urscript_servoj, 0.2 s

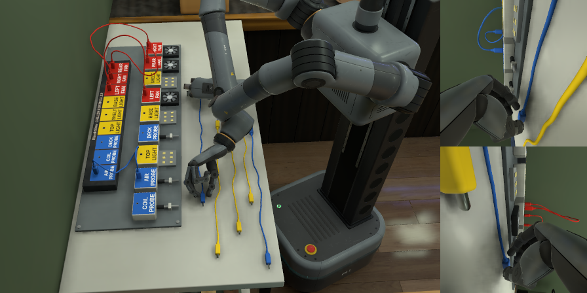R joints 106 57 -125 123 -123 106 -84, 411 -319 20, -21 -77 -60, 90 -39 18, 19, tips 17 29 124, 25 65 125, 6 64 124, -13 40 66. L joints 122 16 -129 94 -120 73 -98, 588 76 22, 35 71 -61, -94 30 -17, 18, tips 17 -29 123, 25 -65 124, 6 -64 124, -13 -40 66. Torso joints 563. Base. Camera 896 770 1040, -31 -60 -74, -89 46 0
servoj([1.8534, 0.9912, -2.1791, 2.1425, -2.1524, 1.8573, -1.4593]) # right
rq_move(203) # right
set_thumb([0.017, 0.029, 0.124]) # right
set_index([0.025, 0.065, 0.125]) # right
set_middle([0.006, 0.064, 0.124]) # right
set_ring([-0.013, 0.040, 0.066]) # right
servoj([2.1304, 0.2871, -2.2453, 1.6399, -2.0917, 1.2713, -1.7137]) # left
rq_move(207) # left
set_thumb([0.017, -0.029, 0.123]) # left
set_index([0.025, -0.065, 0.124]) # left
set_middle([0.006, -0.064, 0.124]) # left
set_ring([-0.013, -0.040, 0.066]) # left
set_torso([0.563])
set_base([0.000, 0.000, 0.0000])

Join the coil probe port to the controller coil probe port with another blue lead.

servoj([1.8383, 0.9807, -2.1804, 2.1335, -2.1586, 1.8537, -1.4482]) # right
rq_move(221) # right
set_thumb([0.017, 0.033, 0.124]) # right
set_index([0.025, 0.060, 0.125]) # right
set_middle([0.006, 0.061, 0.124]) # right
servoj([2.1183, 0.2772, -2.2485, 1.6318, -2.0981, 1.2720, -1.7061]) # left
rq_move(219) # left
set_thumb([0.017, -0.032, 0.123]) # left
set_index([0.025, -0.062, 0.124]) # left
set_middle([0.006, -0.061, 0.124]) # left
set_base([0.000, 0.000, -0.0004])
